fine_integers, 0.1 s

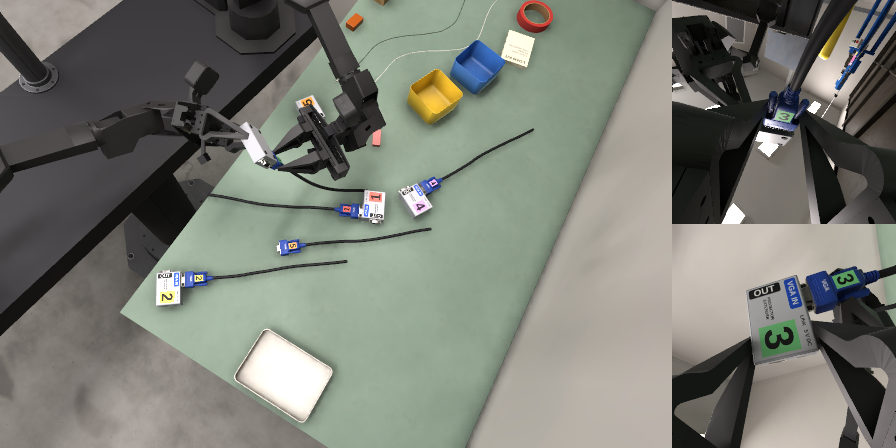R 405 114 301, 91 34 25, 10 41 -91, 49. L 452 135 248, -36 -92 15, 93 -37 -2, 30. Camera 732 -132 992, -16 30 -94, 78 63 7
40452,11352,30123,-9609,9583,-7286,4932,45162,13468,24836,13374,9305,-15801,2991

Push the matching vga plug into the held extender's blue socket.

40518,11302,30076,-9583,9638,-7242,3930,45164,13417,24964,13361,9262,-15809,1978
